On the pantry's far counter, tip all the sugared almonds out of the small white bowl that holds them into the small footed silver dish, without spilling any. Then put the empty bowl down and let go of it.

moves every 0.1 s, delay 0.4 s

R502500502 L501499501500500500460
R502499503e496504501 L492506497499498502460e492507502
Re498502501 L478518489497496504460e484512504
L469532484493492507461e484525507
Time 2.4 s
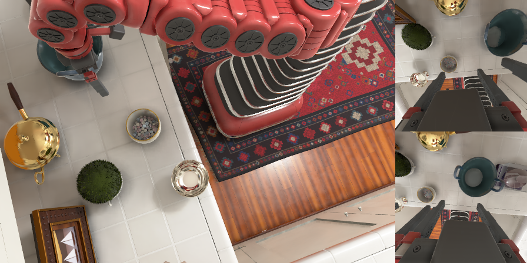C577 R424664354500600500466500594080e465597382 L442669324500600500466500594080e492605325

Re499500501 L469542482490488511500e492534509
Re498501501 L478538485489488512500e503535509
Re498497502 L489528491492491510500e509528507
R504499503e498498502 L498515496494494507500e509519505
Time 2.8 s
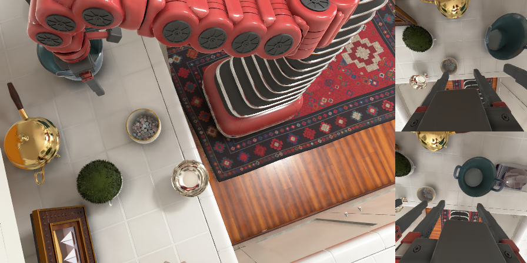C577 R424664354500600500466500594080e464598382 L439672322498600499463500593055e490607325

Re498500501 L497506501495498506500e506519508
L492501505495501506500e499530517
Re498504500 L493502505496500506500e497543526
L503509499498495504500e495551532
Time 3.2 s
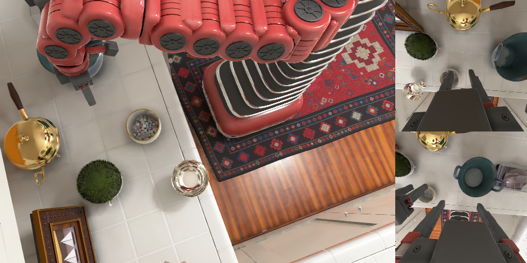C577 R424664354500600500466500594080e465598382 L432684317489599488452505588038e489616327

L510513496499492502500e497545532
L512514496498493502500e497535530
L510513498497494502500e498527528
L508513501495494504500e498530541
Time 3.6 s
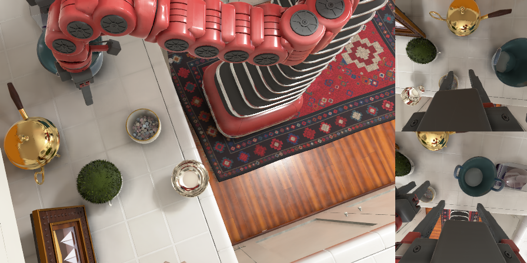C577 R424664354500600500466500594080e465595383 L429684318482597484452506588038e491625332

L511518502494492506500e501536554
L515522503492490508500e504539564
L521528503490487510500e511544572
L527532503488485512500e515550574
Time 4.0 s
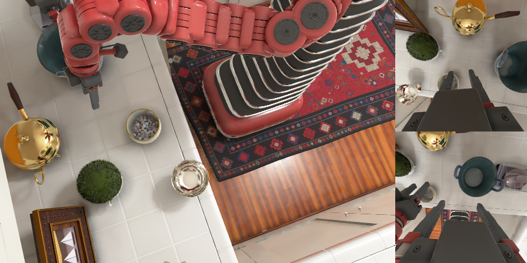C577 R424664353500600500465500594080e465598382 L432688316481596482446505584038e491637342

Re498501501 L532534504487483513500e522556569
R502499502 L533533503485483514500e529559560
L530529503485483514500e535555551
L526526503485484514500
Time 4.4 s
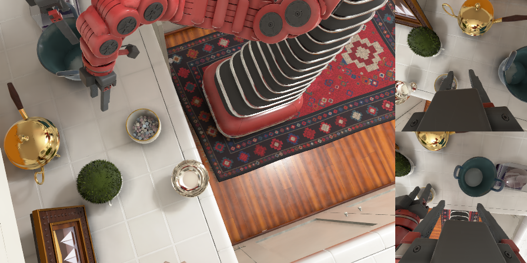C577 R424664354500600500466500594080e465598382 L436696317474592472436505577038e492648360

L521523503486485513500
R502500501 L517521502488486513500
L511514502491490510500
hold
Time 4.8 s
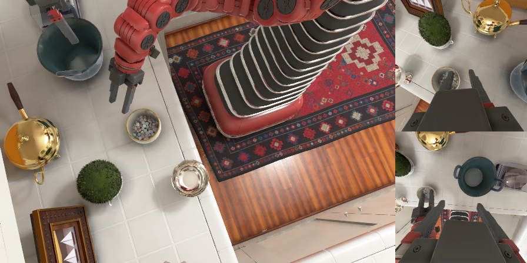C577 R424664354500600500466500594080e465598382 L446707317467583454422504563038e500666380

hold
hold
hold
hold
